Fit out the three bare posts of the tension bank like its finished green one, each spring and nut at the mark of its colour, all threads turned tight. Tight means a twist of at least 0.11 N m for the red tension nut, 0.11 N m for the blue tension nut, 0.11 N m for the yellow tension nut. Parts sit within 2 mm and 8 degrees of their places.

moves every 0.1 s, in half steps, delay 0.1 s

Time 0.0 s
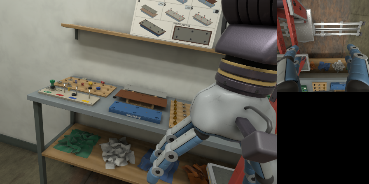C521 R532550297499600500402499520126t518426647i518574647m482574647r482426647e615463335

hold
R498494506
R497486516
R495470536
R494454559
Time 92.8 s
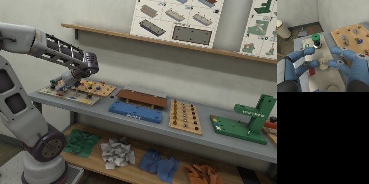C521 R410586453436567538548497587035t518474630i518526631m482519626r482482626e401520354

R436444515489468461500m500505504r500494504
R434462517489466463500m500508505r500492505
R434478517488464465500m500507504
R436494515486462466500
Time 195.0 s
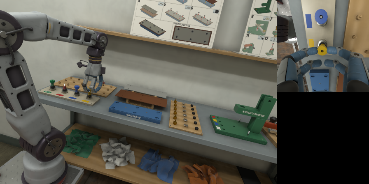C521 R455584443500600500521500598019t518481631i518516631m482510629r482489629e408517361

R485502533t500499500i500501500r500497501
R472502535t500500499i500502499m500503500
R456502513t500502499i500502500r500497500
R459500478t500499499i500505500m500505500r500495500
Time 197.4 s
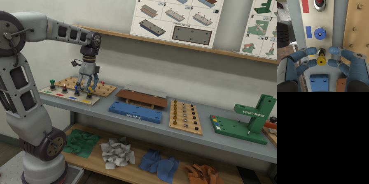C521 R447584444500600500522500598026t518479630i518521631m482520630r482478631e411518357

R551502491m500495499
R542502526m500495499
R516502547m500498500
R482500544
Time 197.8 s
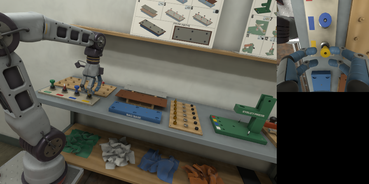C521 R454584442500600500522500598027t518479630i518522631m482521631r482479631e408517360

R453500521m500501500
R454500487t501506498
R470500457
R504502455
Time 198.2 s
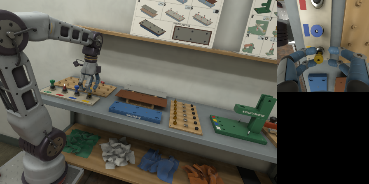C521 R448584446500600500522500598027t518478631i518521631m482521631r482476631e411517359

R539500469
R549502499m500494499
R537500535t499500501m500496499
R510502547m500499500
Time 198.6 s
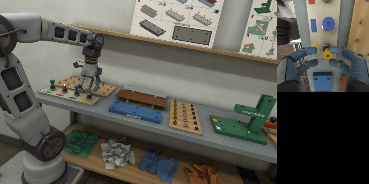C521 R453584441500600500522500598029t519479630i518524632m482521631r482479631e408517361

R472500541
R453500514t500505499
R455502477t500505498
R477502455t500501499r500502499
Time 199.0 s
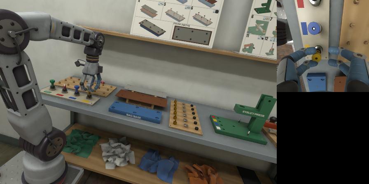C521 R449584446500600500521500598026t518479631i518521631m482521631r482476631e411517359

R515500452
R541500476
R549500510m500495498
R533502540
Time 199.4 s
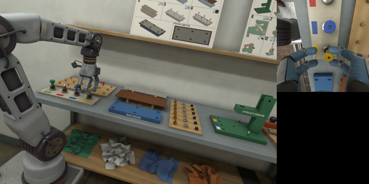C521 R450585440499600501522500598027t518479630i518522631m482523631r482479630e407519356

R499502550i500497499
R464500535
R448500504
R461500471t501504499
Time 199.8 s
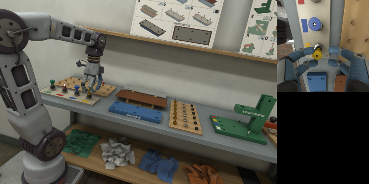C521 R451585447500600500522500598027t518478631i518521631m482521630r482478630e412517361

R486500451t500501500r500503500
R524502459
R548502482
R545502517m500495499
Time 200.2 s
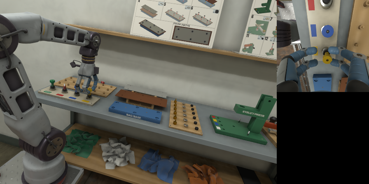C521 R449585440500600500522500598025t518479630i518521631m482525631r482479631e408519355

R526500544
R491502548
R457500528m500500501
R451500497m500501500
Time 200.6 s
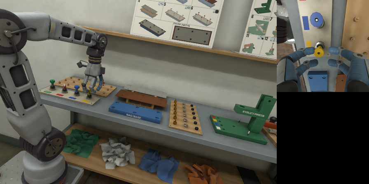C521 R453585446500600500522500598032t518473632i518521631m482520630r482479631e411516363

R466500462
R496500455
R533500462
R547502490m500495499
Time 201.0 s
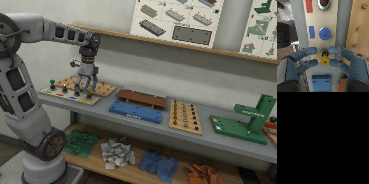C521 R447585442500600500521500598025t518479631i518521631m482525631r482479631e409518356

R542500526
R519500546
R481502546
R455500521
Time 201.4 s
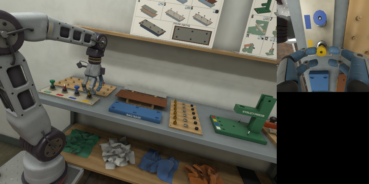C521 R454585445500600500522500598031t518474632i518521631m482521630r482479631e411516362

R451502489t501507498
R469500459t501502499m500501500
R501500452
R535500469t500499500
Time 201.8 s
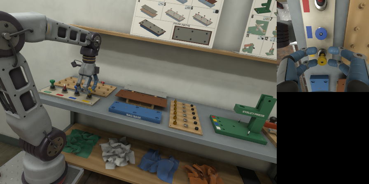C521 R447585444500600500522500598025t519480630i518521631m482521631r482479631e410518357

R548500501m500494499
R539500521m500496499
R525500514
R507500504
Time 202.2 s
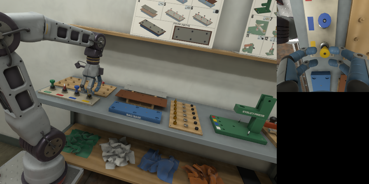C521 R455585442500600500522500598026t519479630i518521631m482521631r482479631e408517361

hold
hold
Rt500501500i500498500m500498500r500502500
R499498502t500505500i500495500m500495500r500505500
Rr500505500
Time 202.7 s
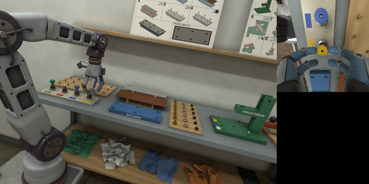C521 R455585443500600500522500598025t519479630i518520631m482520630r482480631e408517361

R500500500500506500500t500501500i500495500m500495500r500505500
R500502494500540500500i500499499m500500499r500501499
R497502491500578500500t500504497i500493496m500494497r500507496
R492500487498600499500t500510495i500486492m500488493r500513492
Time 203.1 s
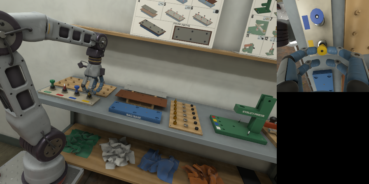C521 R455585442500600500546500589021t519480631i518517630m482515630r482485630e408517360

R489500488498604499500t500513493i500482490m500484491r500516491
R487500489498606499500
R486500491500606500500t500514493i500481490m500491496r500508497
R485500495500606500500t500513494
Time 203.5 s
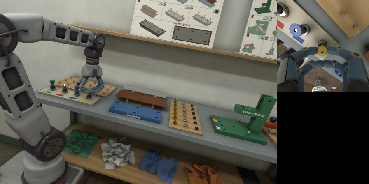C521 R452585440500600500594500535017t519483630i518516630m482506625r482494625e407518357

R484498497500604500500i500482491m500492497
R485500501500604500500t499511495i500484492m500494497r500506498
R484500503500600500500t499509495i500485493m500496498r500504498
R491500503500566500500t500508496i500488494m500498499r500501499
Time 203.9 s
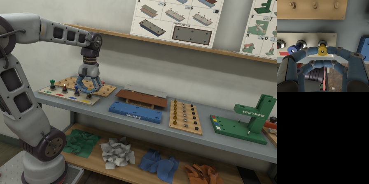C521 R450585439500600500596500473017t518483631i518516630m482506627r482495626e407519355

R496500501500528500500t500506497i500489496m500499500r500500501
Rt501505497i500491496m500501500r500498501
Rt500505498m500502501
Ri500492497m500502501r500498501
R498502499499514502500t500505498r500498501
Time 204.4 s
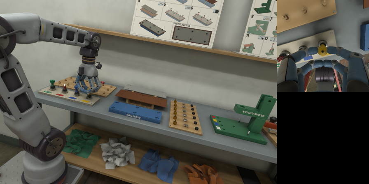C521 R449585440500600500589500454018t519482631i518517631m482508627r482493627e407519355

R496502501497534501500
R495502503498548499500i500491496r500499500
R492500504498554499500t500506497m500499499r500501499
R491500501500544500500i500491496
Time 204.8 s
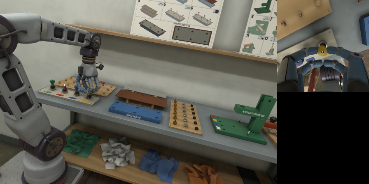C521 R448585440500600500579500439018t519482631i518516631m482509628r482491628e408519355

R494500500500524500500r500502499
hold
R496500499500502500500i500490496m500499500
hold
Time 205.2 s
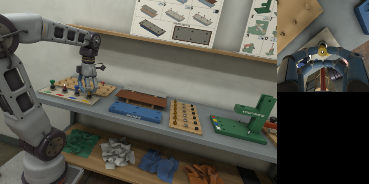C521 R448585441500600500565500424018t518483631i518517631m482508627r482493627e409519355

Rt500504498i500492497
Rt500501499i500497499
R496498499t500499500i500499500m500501500r500499500
Ri500501500
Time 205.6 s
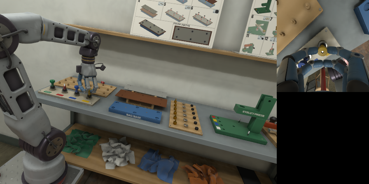C521 R448585441500600500565500424020t518482631i518518632m482508627r482493627e409519355

Rt500499500m500502500r500498500
Rt500499500i500501499m500502500r500498500
R500498500t500497500i500502499m500504500r500496500
R500486500t500494500i500506499m500510501r500490501
R501474504502498501500t500495499i500506499m500512502r500488502
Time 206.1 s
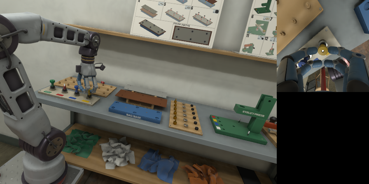C521 R447584441500600500565500424024t518480631i518520631m482511627r482489627e409519355

R502466526507494498500t500498500i500504500r500490503
R507468551512488495500i500500499m500506502r500494502
R511478583520480492500t500501500i500498500
R514492607526474490500m500502501
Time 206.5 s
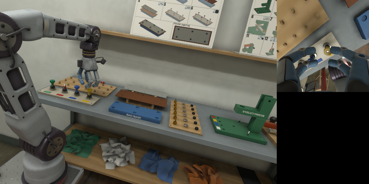C521 R448578448502600506569503428032t518476631i518524630m482522630r482478630e410518357

R514500620529472488500r500499501
R515502623531470487500
R517502623530470484500
R517504623531472483500
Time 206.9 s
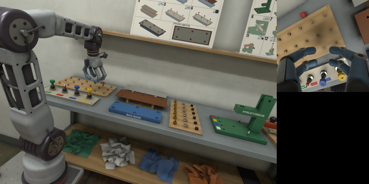C521 R451577476507596528584509447030t518477631i518523631m482523630r482477631e417515369

R515506624531472481500
R515512624530472478500
R514528620528474478500
R515542610528478479500
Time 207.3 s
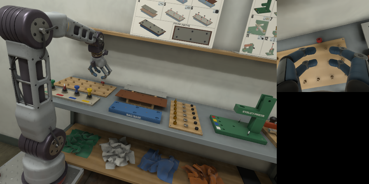C521 R454580501513587548594505466030t518477631i518523631m482523630r482477631e421513381

R511542583522482484500
R508532553514488488500
R504516527
R501506509
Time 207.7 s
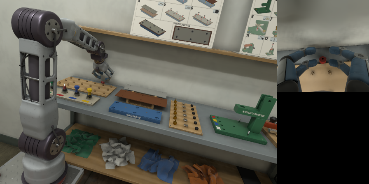C521 R456586514515580557597500475030t518477631i518523631m482523630r482477631e423513389

hold
hold
R500512500500504500500
R498524499500508500500
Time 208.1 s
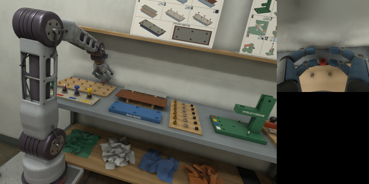C521 R456586514515580558597500474030t518477631i518523631m482523630r482477631e423513389

R498530499500508500500
R499526497
R500520500500502500500
R500514500
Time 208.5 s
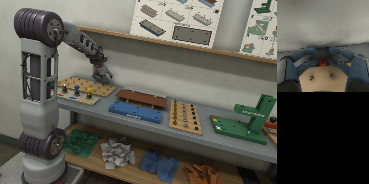C521 R456592514518580557595500470030t518477631i518523631m482523630r482477631e423513390

hold
hold
hold
R500502500t500504500i500497500m500497500r500504500
Rt500505500i500495500m500495500r500505500
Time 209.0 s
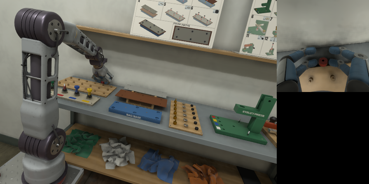C521 R456593514518580557595500470030t518477631i518523631m482523630r482477631e424513391

Rt500505500r500505500
Rt500503500i500495500m500495500r500505500
Rt500502500i500496500m500496500
Rt500502500m500501500r500500499
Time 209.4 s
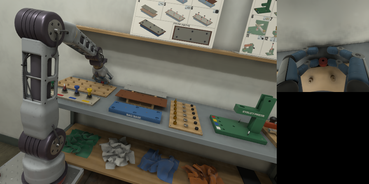C521 R456593514518580557595500470019t518482631i518517631m482518631r482482631e424513391

Rt500498500i500499500m500499500r500502499
R500498500t500500499i500497498m500495498r500505497
R500494500t500502498i500494497m500491496r500509496
R499486497t500506497i500491495m500488494r500512494
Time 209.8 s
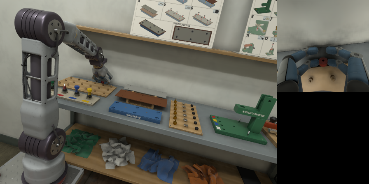C521 R456593514518580557595500470014t518483630i518513629m482518631r482483630e424513391

R492476485506492502500
R483466469510482501500i500496498r500511495
R473460447516472501500t500501500i500499500
R464460434520464502500t500499501i500501501m500491496r500510496
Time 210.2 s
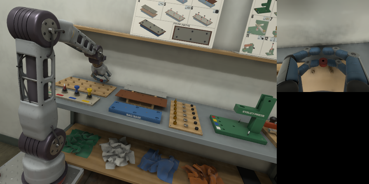C521 R452587508511576564598502481003t518488628i518507626m482518630r482484630e421513381

R461464426524462504500t500497503i500508505m500497501r500502501
R459480426527462500500
R460494428528464498500m500496500
R461504433528466498500m500495499
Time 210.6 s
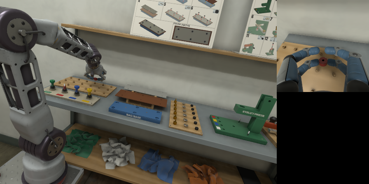C521 R445582495495566575600504504012t518485630i518513630m482518632r482482632e415515366

R466520441526470498500m500495498r500504498
R473532453524478497500m500494498r500505498
R485536474515488499500
R495528490m500494497r500506497
